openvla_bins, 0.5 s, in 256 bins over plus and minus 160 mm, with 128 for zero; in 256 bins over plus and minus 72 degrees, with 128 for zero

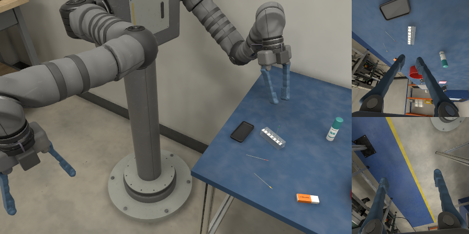R -299 157 657, 0 73 68, 72 -47 51, 124. L 337 -63 962, 21 93 29, 89 -30 33, 30. Camera 784, 0 -73 -68

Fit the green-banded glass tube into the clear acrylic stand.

done
